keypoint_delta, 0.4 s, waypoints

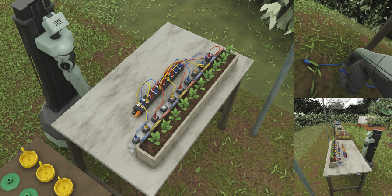R -146 2231 1677, -20 97 13, 53 0 85, 1, tips 22 41 128, 25 67 130, 8 54 77, -13 51 69. Base. Camera 2270, 0 77 63, 100 0 0

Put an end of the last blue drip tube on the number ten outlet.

R500498500502501504497501497t501504498i501496498m500501499r500501499 B500500500
